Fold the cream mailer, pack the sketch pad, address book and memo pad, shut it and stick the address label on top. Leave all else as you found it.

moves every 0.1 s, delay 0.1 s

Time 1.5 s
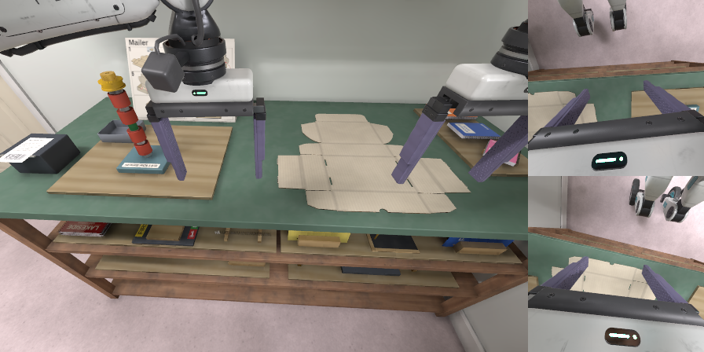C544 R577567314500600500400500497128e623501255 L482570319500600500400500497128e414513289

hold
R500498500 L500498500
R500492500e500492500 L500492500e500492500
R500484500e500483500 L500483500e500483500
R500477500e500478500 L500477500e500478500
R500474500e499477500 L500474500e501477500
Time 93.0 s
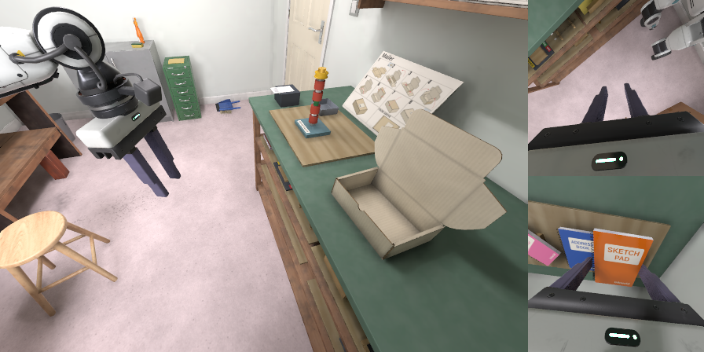C544 R698616220512593464596499528111e634539196 L452584326513599502478505403040e387530276

R446494526e494501487
R448497532e500502498
R449499535500500502500
R450499536501499501500e505495512
R451498536e507492515
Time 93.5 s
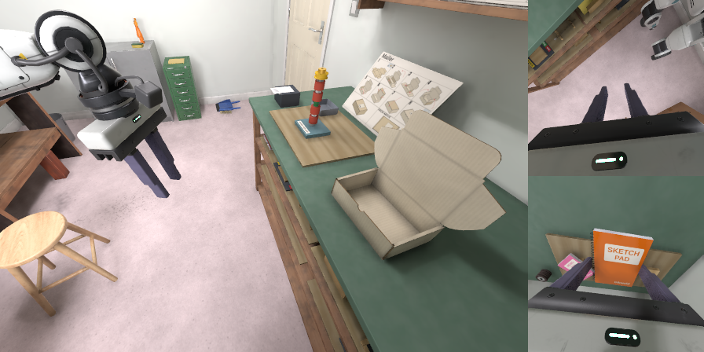C544 R670613234512593465596498529111e631539190 L452584326513599502478505403040e387530276

R450498536
R450499536
R450499536500500501500
R451498536501499501500
R452498536
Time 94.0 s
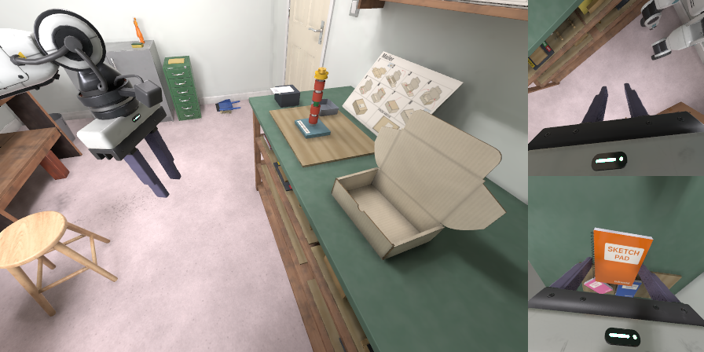C544 R644612254513593465596497529111e636537203 L452584326513599502478505403040e387530276

R453498537
R454498539500499500500
R456498540
R457498542501499500500
R460498543e492501557 Le501500500
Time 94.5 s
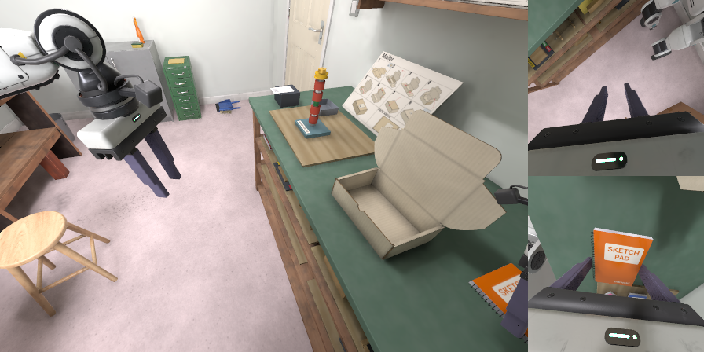C544 R618611275514593466595497531111e640540229 L452584326513599502478505403040e387530276

R462497545
R466496548
R469498549500499501500
R473499552
R480499555500499501500
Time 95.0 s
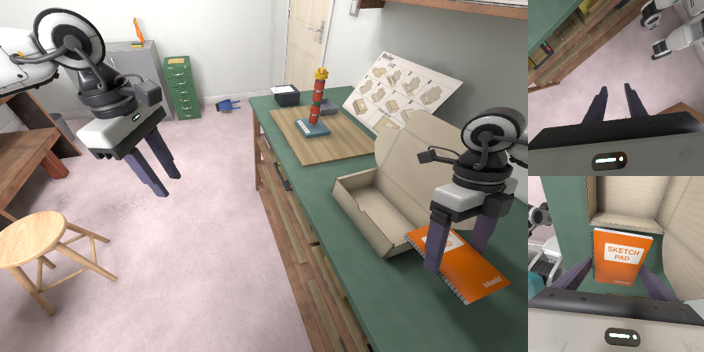C544 R598609300514593466595497532111e631540261 L452584326513599502478505403040e387530276

R485499557
R488499558500499501500
R491500556
R493501551
R495505540501499500500
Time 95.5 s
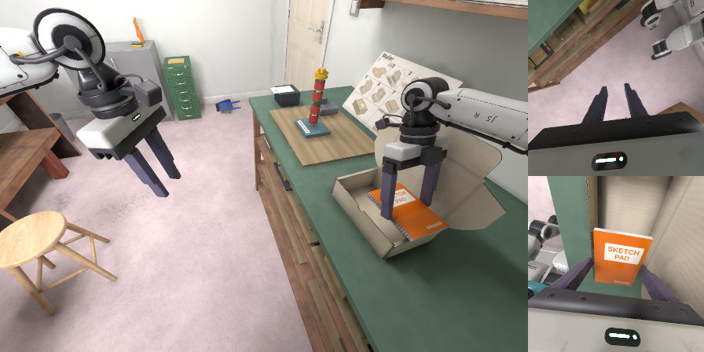C544 R589609331512592464595500532111e611541286 L452584326513599502478505403040e387530276

R498514524
R501517510
R502510503
hold
R501500500
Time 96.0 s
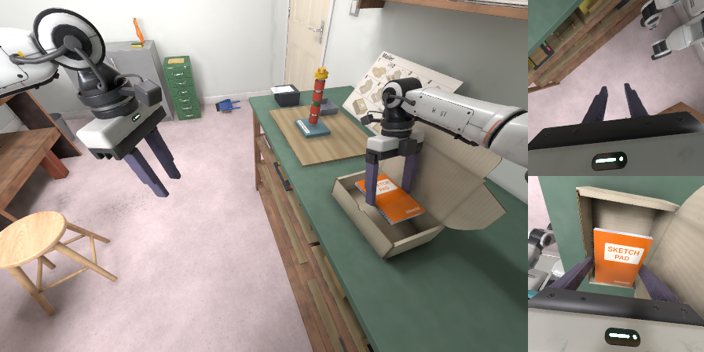C544 R587614343513593465594500533111e598543294 L452584326513599502478505403040e387530276

hold
hold
R501511500
R500522500
R500529500
R500529500
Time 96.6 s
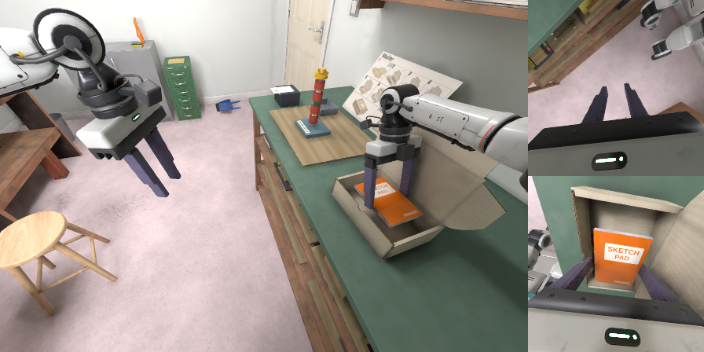C544 R588617343513593465594500533111e598546295 L452584326513599502478505403040e387530276

R500527500
R500524500
R501519500
R500514500500500500510
R500507500500500500509
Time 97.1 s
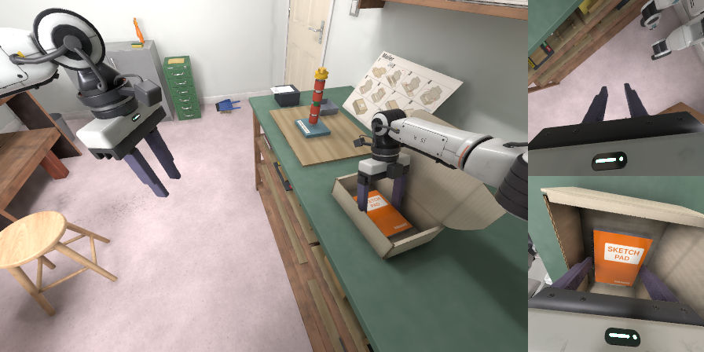C544 R588633343513593465594500533111e595553295 L452584326513599502478505403040e387530276

hold
hold
hold
R500501500
hold
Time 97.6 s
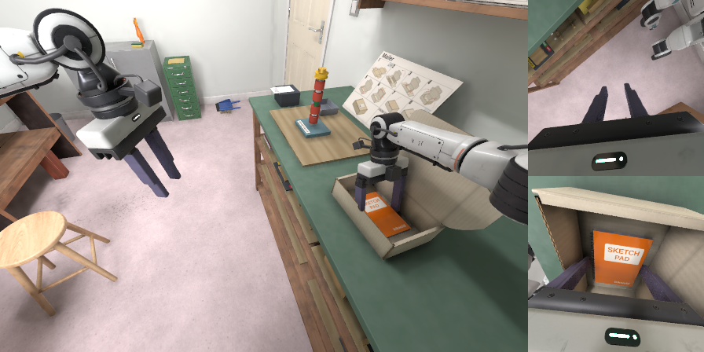C544 R588635343512593465594500533120e594553295 L452584326513599502478505403040e387530276

hold
R500487500
R500472500
R500460500
R500457498500500500504
R502462485501501500500
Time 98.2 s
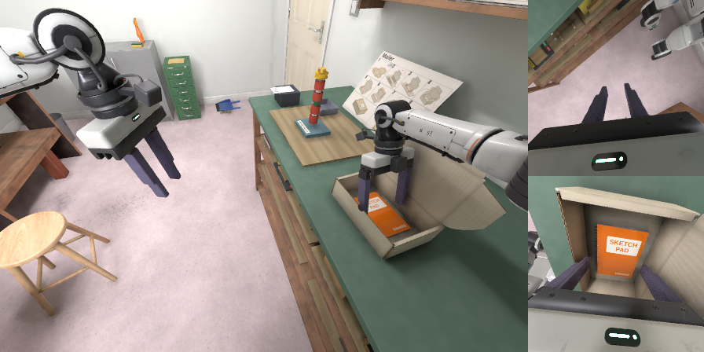C544 R588624343513593465594500533120e597548295 L452584326513599502478505403040e387530276

R505472470502501500500e541482475
R507484457503501500500
R508493449503502501500
R510497446503502501500
R513498445503502501500
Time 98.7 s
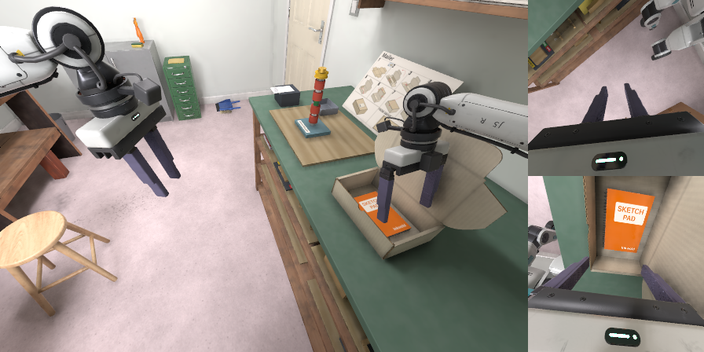C544 R591611325512595470595497532124e618540280 L452584326514599502478505403040e387530276

R519499446503502500500
R524500448502502500500
R529501450501501501500
R532501452501501501500
R534500454
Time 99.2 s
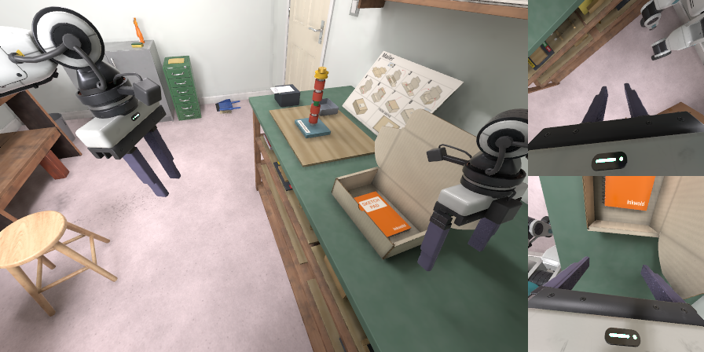C544 R600610299512596477596495529124e636540250 L452584326514599502478505403040e387530276

R536500455500501501500
R537501456
R538501456499500501500
R539501458
R540501459500500501500e489499447
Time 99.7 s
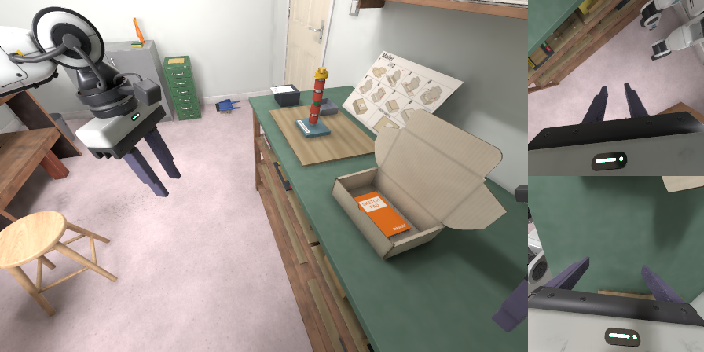C544 R620610274510597478596497528124e639539216 L452584326514599502478505403040e387530276

R541501460e486501450
R541501460e484501456
R541501460500500500500
R541501460
R541501460500500500500
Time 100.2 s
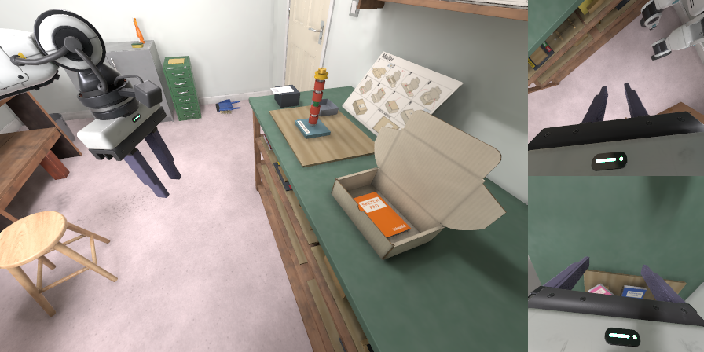C544 R644611250507598479596499528124e631539189 L452584326513599502478505403040e387530276

R541501460e485498477
R541501460500501500500e488501483
R541502461e491501488
R539503462500500500500e493500491
R535506466e497501496
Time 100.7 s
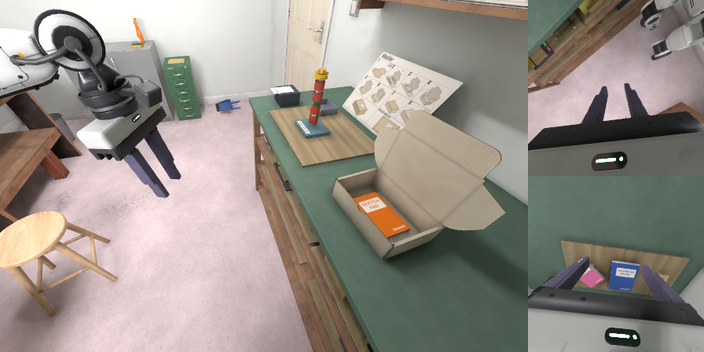C544 R667612227506598480596500527124e623538178 L452584326513599502478505403040e387530276

R523512478e499504498
R510518491
R503513498
R501505501
R500501501500500500500
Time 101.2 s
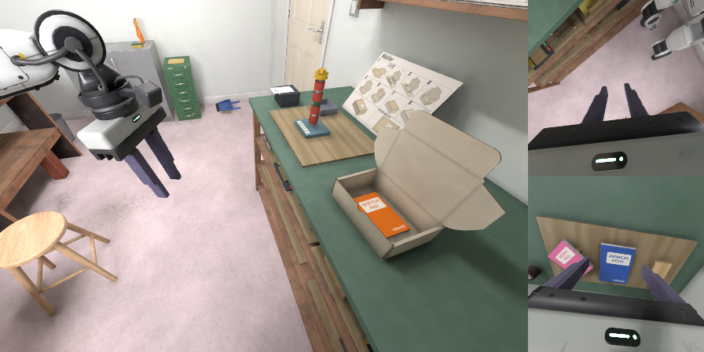C544 R677619217506598480596500527124e622540177 L452584326513599502478505403040e387530276

hold
hold
R499506500
R499514500
R500518501
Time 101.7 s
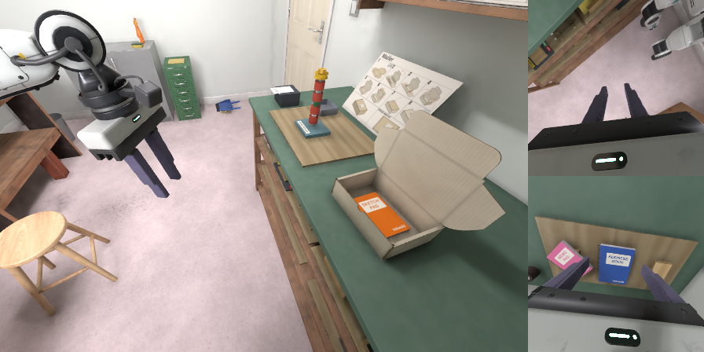C544 R677620217506598480596500527124e623540177 L452584326513599502478505403040e387530276

R499519501
R499517501
R499514501e500508501
R500508500e498506498
R500503500
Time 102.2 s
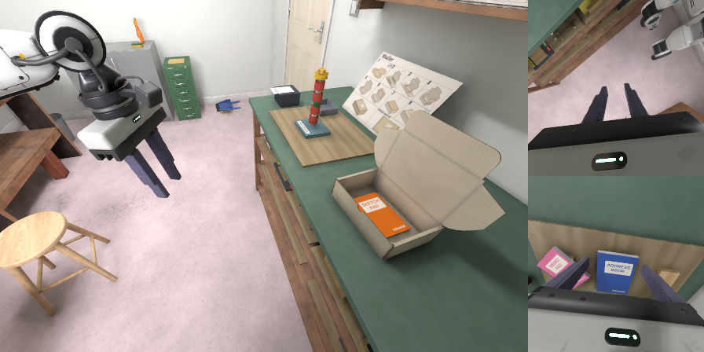C544 R677630217506598480596500527124e624544178 L452585326513599502478505403040e387530276

hold
R500499501500500500460
R500500500500500500460
R500500500500500500460
R500500500500500500460
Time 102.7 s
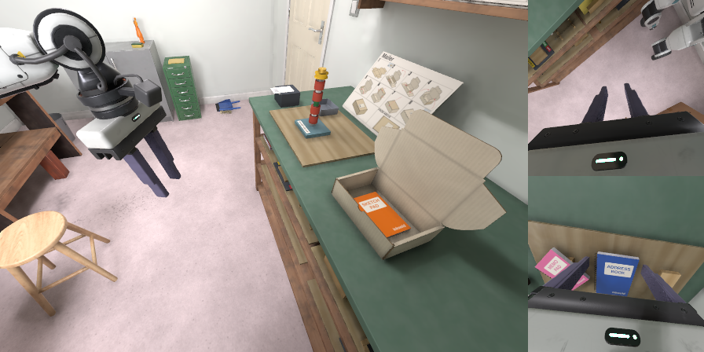C544 R677630217506598480596500527115e624543178 L452584326513599502478505403040e387530276

R500500499500500500470
hold
hold
hold
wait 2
R500485500
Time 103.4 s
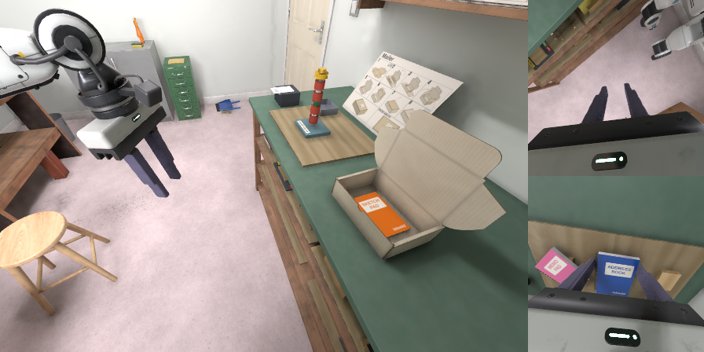C544 R677630217506598480596500527096e623543178 L452584326513599502478505403040e387530276

R498471502
R489467511
R479471521500500500500e499495498
R470481532500499500500e503500503
R462491540e508501510
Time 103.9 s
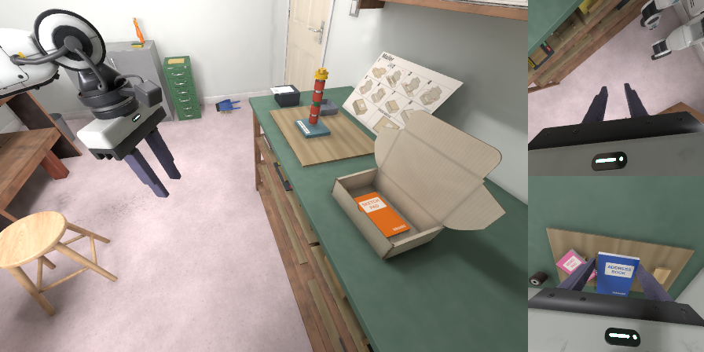C544 R670616224506598480596499527096e623539177 L452584326513599502478505403040e387530276

R459496545500499500500
R458496545
R458496544e516502524
R458496544e518503529
R458496544501499500500e518502535
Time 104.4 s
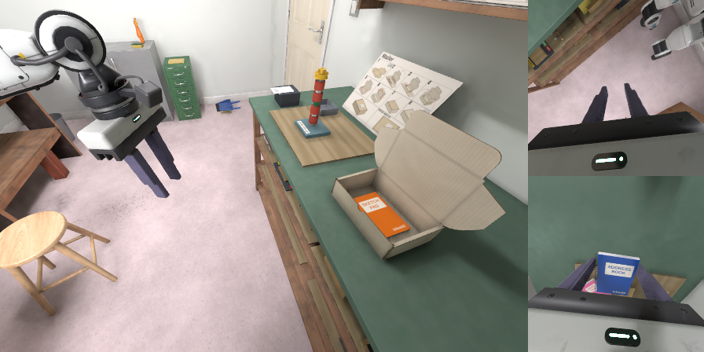C544 R648613248507598480596499529096e629539186 L452584326513599502478505403040e387530276

R458496544e517503540
R458495544e516503546
R458495544e515500551
R459496545500499500500e511499556
R460496545
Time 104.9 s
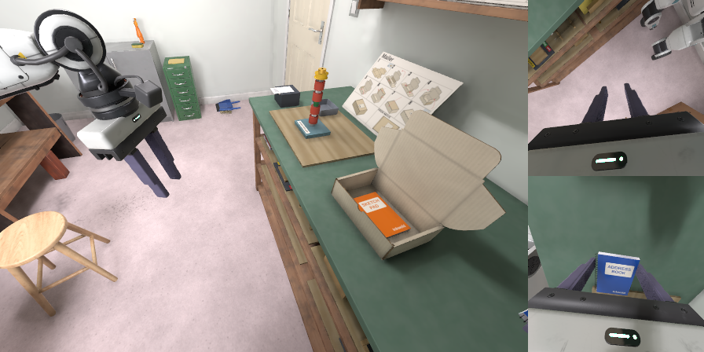C544 R625611272508598481595498530096e638540210 L452584326513599502478505403040e387530276

R461496546
R461497546501499500500
R462497547
R463496548501499500500
R466497550e480496557 Le500500500
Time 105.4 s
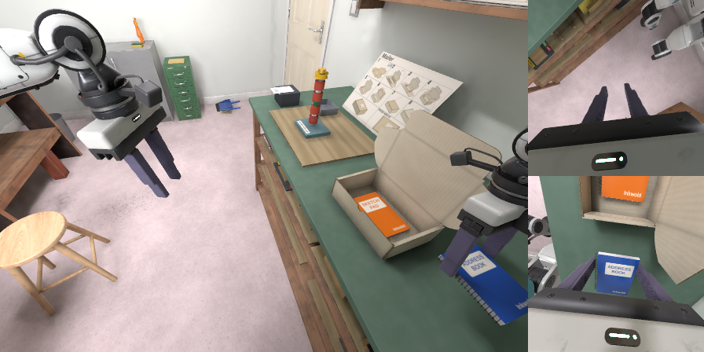C544 R603609298509598481595497531096e638540244 L452584326513599502478505403040e387530276

R469498552
R473498554501499501500
R477499556
R484500558501499501500
R490501559
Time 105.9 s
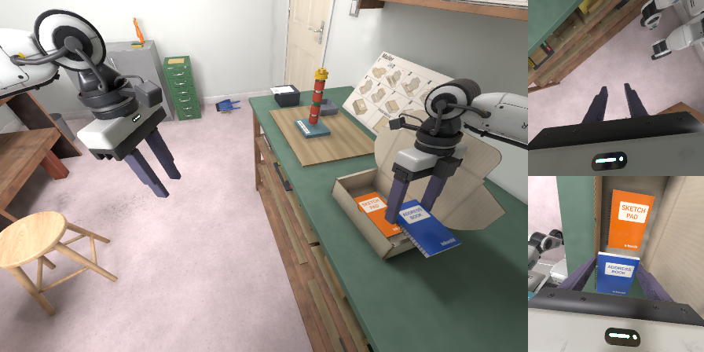C544 R588608328508598480595499532096e623539274 L452584326513599502478505403040e387530276

R494503555501499501500
R496506547
R498513530
R500517514
R502512505
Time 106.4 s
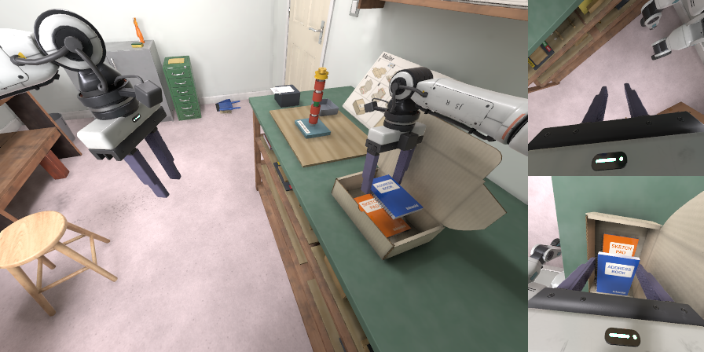C544 R584612351507598480594500533096e602541292 L452584326513599502478505403040e387530276

R502504501500500500500
hold
hold
R501510500
R501521500
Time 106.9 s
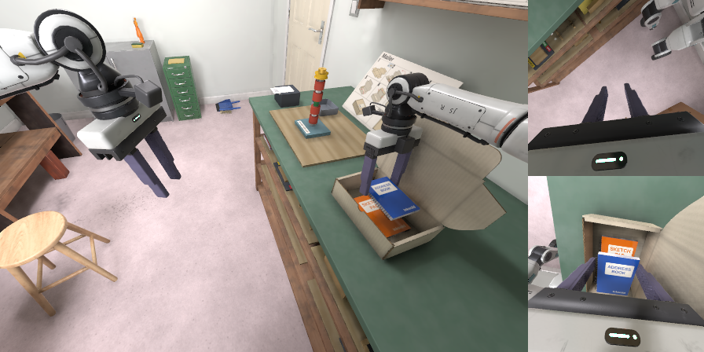C544 R585615352507598481594500533096e601543293 L452584326513599502478505403040e387530276

R500527500
R500526500
R499524500
R499520500
R500516500
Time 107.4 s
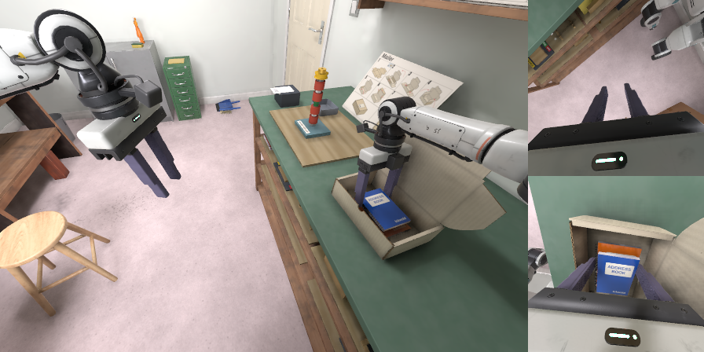C544 R585629352507598480594500533096e599549293 L452584326513599502478505403040e387530276

R501512500500500500515
R500507500
hold
R500503500
hold
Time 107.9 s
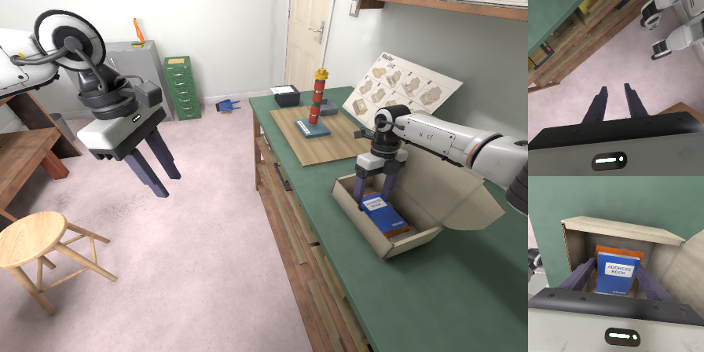C544 R585633352507598479594500533104e597551294 L452584326513599502478505403040e387530276

hold
hold
hold
R501486500
R500471500
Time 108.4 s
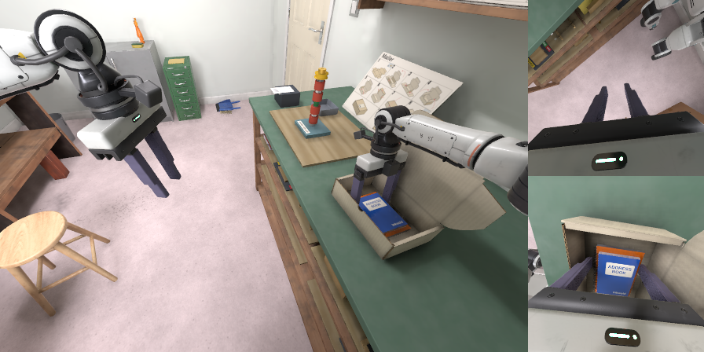C544 R585633352507598480594500533110e598551294 L452584326513599502478505403040e387530276

R500460500
R499455498501499500500e511476495
R500456493505495500500e525474486
R501459486510491501500
R500460480515488501500
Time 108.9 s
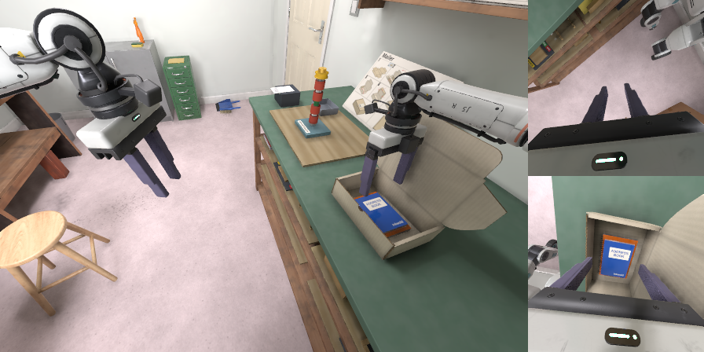C544 R585612350508598485593498536111e605540290 L452584326513599502478505403040e387530276

R499459476517486501500
R498458475518484501500
R499458474519484501500
R499460475518484501500
R498462477516485501500
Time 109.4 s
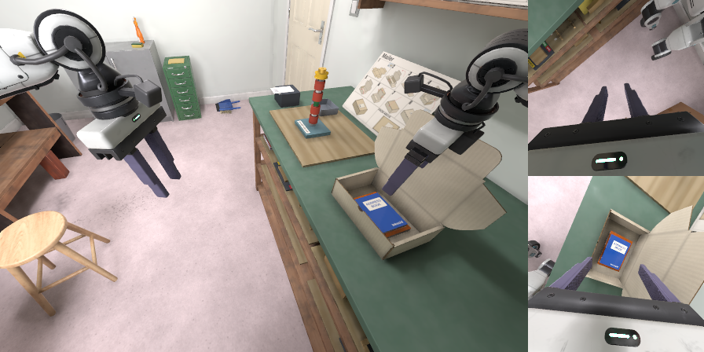C544 R584589338506598520580483557111e628533267 L452584326514599502478505403040e387530276

R498469482513488501500
R499478487509492501500
R499487493505495501500
hold
hold
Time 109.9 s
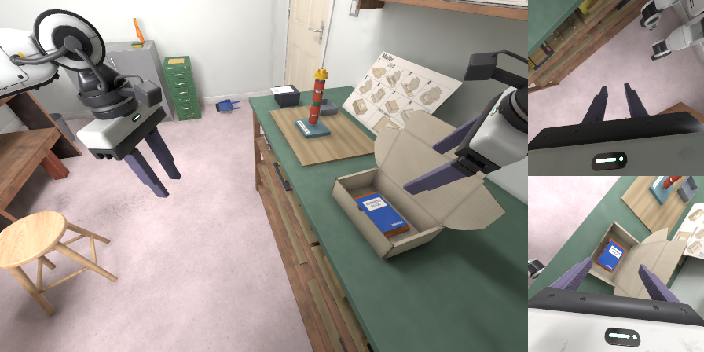C544 R583574329499590543568470566111e636534250 L452584326513599502478505403040e387530276

hold
hold
B500500502
B502500513
B504500531
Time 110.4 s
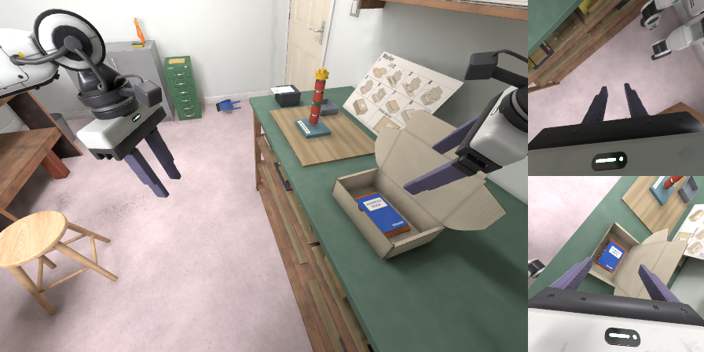C544 R583574329499591542568470566111e636534249 L452584326513599502478505403040e387530276

R498500501 B507500547
L498500500 B508500557
B508501559
B508501554
B506500543
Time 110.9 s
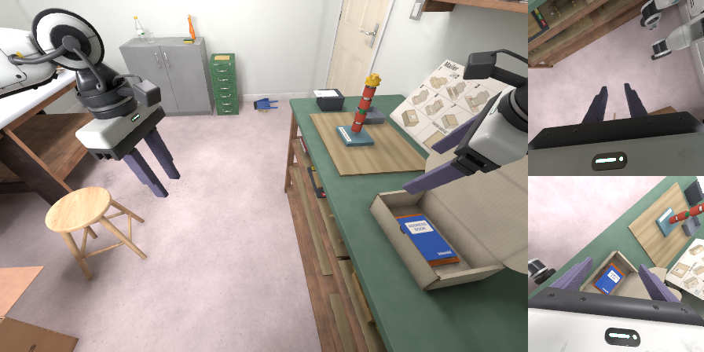C544 R583574329499591542568470567111e636534250 L451584326513599502478505403040e387530276

B503500526
B502500509
R502499498 L501500500 B508500500
B517500499
B528500500
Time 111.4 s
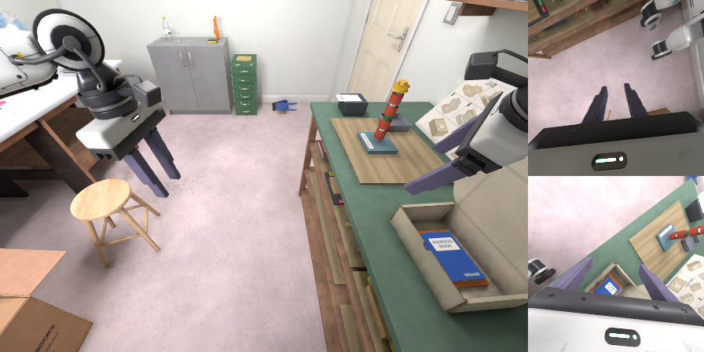C544 R584574329499591542569470566111e636534249 L452584326513599502478505403040e387530276

B538500500
B546500500
B553500500
R500501501 B559500500
B563500500
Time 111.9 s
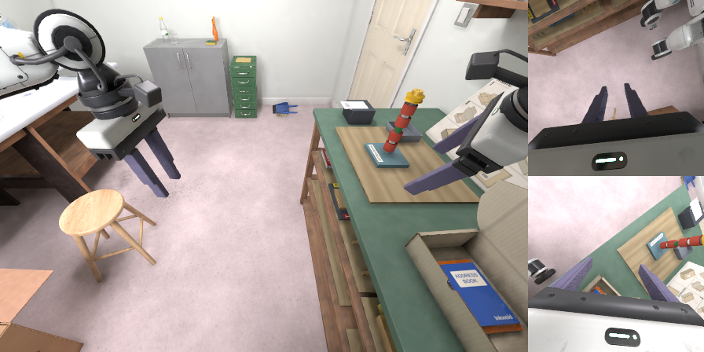C544 R583574329499591542569470566111e636534246 L452584326513599502478505403040e387530273

B565500501
B566500501
B566500500
B564500500
B560500500
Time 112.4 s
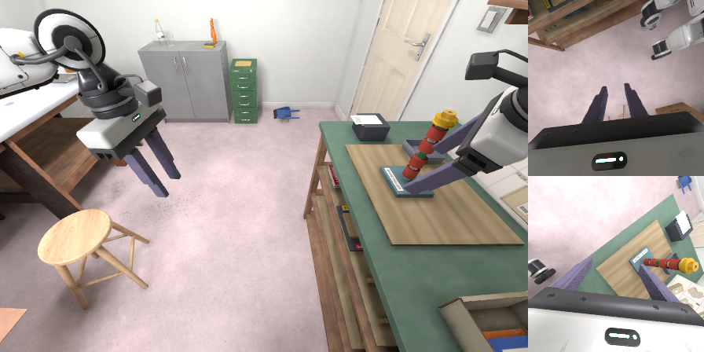C544 R584574329499591542568470566111e636534246 L452584326513599502478505403040e387530272

B554500500
B547500500
B540500500
B531500500
B521500500
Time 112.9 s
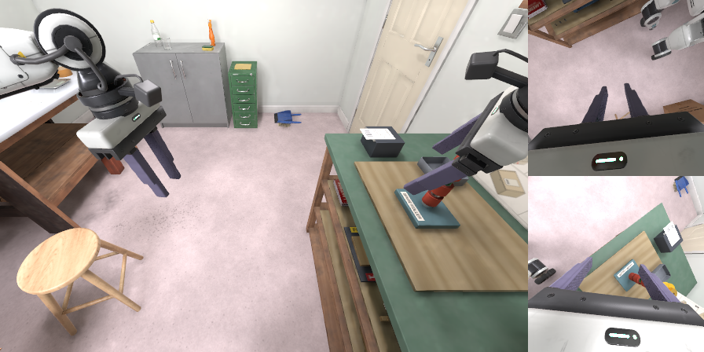C544 R584574328499591542568470567111e636534247 L452584326513599502478505403040e387530274

B511500500
B503500499
B500500494
B499500487
L501500500 B500500480
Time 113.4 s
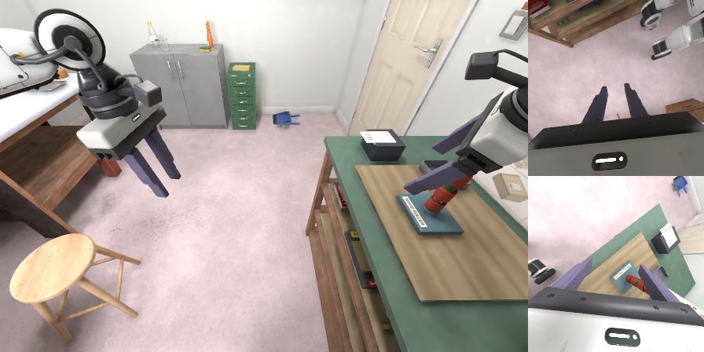C544 R584574329499591542568470566111e636534250 L452584326513599502478505403040e387530276

B501500473
L501500500 B501500466
R501500500 B500500460
B500500455
B500500449
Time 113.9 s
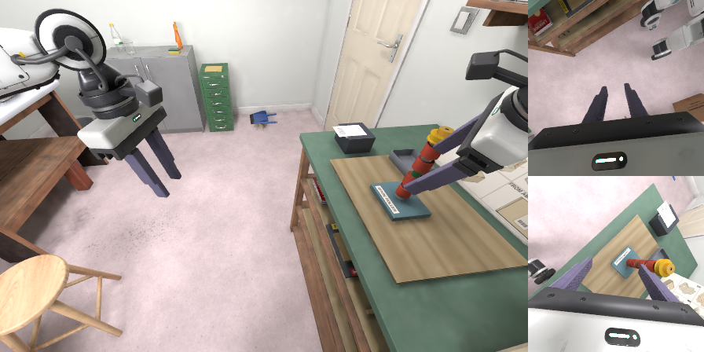C544 R584574329499591542568470566111e635534252 L452584326513599502478505403040e386530274

B500500444
B500500439
L501500500 B500500434
R501500499 B500500430
R501500499500501500500 B500500427
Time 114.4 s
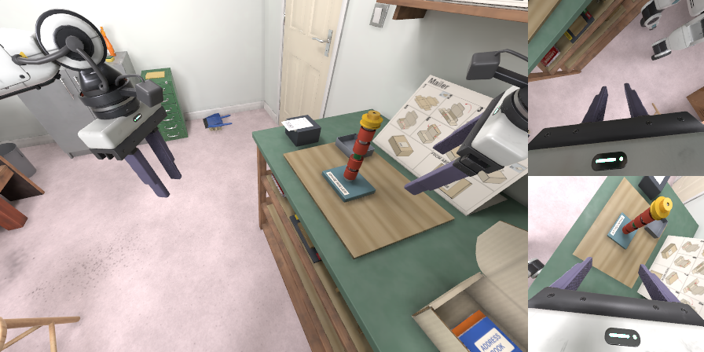C544 R584574328499591542569470566111e635534253 L452584326513599502478505403040e386530273

B500500424
B500500421
B500500419
B500500418
B500500417
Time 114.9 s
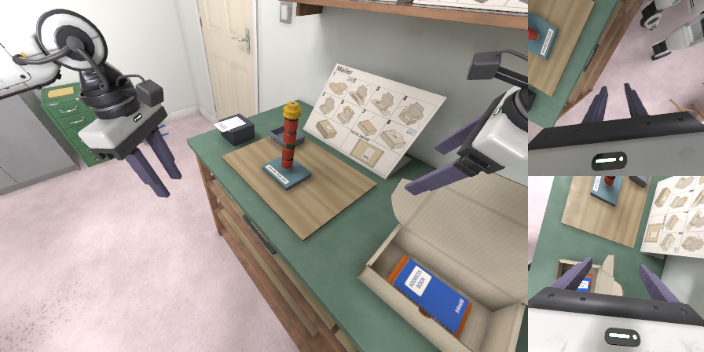C544 R584574328499591542569470566111e635534253 L452584326513599502478504403040e385530273

B500500417
B500500417
B500500418
B500500420
B500500422
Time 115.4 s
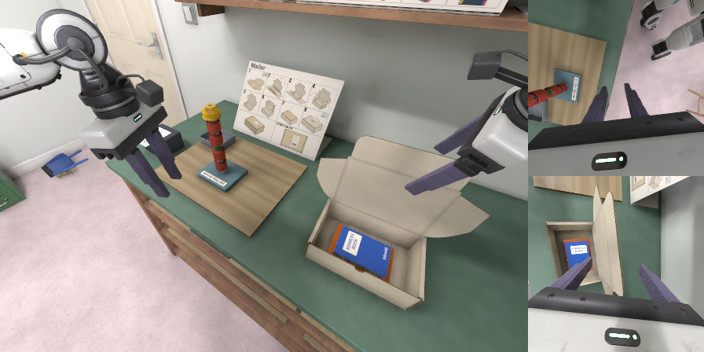C544 R584574328499591542569470566111e635534253 L452584326513599502478504403040e385530273

B500500425
B500500428
B500500432
B500500436
B500500440
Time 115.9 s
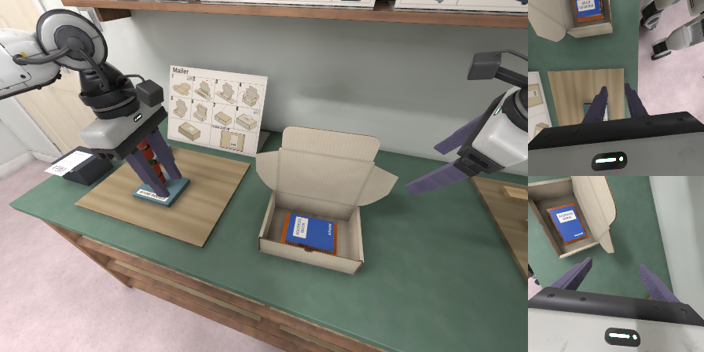C544 R584574328499591542569470566111e635534252 L452584326513599502478504403040e386530273

B500500445
R499500500 B500500451
B500500456
L499500500 B500500462
R500500501 B500500469
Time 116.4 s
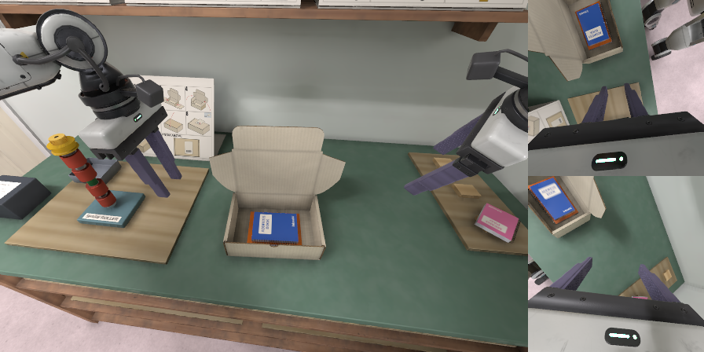C544 R584574328499591542569470566111e635534251 L452584326513599502478505403040e386530275

B500500476
B500500482
R499501500500499500500 L499500500 B500500489
hold
R499500500
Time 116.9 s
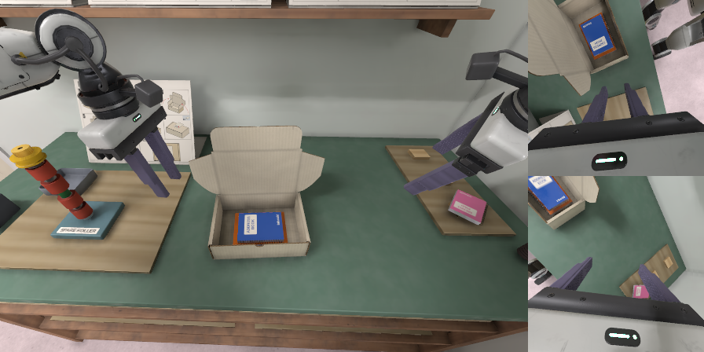C544 R584574329499591542569470566111e636534249 L452584326513599502478505403040e387530276

hold
hold
hold
R511505503500506501497
R523511507499514503500
R534517510499520505500
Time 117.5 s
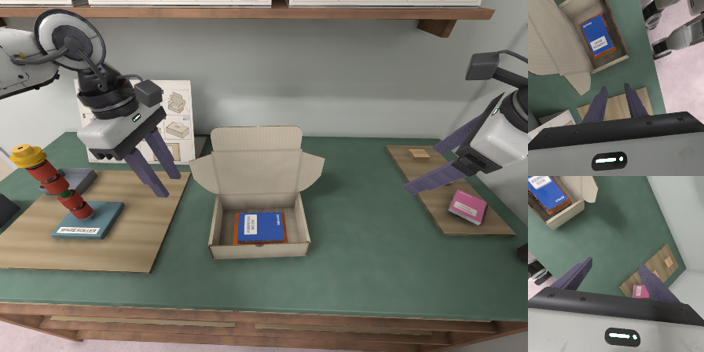C544 R584575329499591542569470566111e636534249 L452584326513599502478505403040e387530276

R542521512499525505500
R546523512498527506500
R546522513499528506500
R547522513499528505500
R546523512499528505500
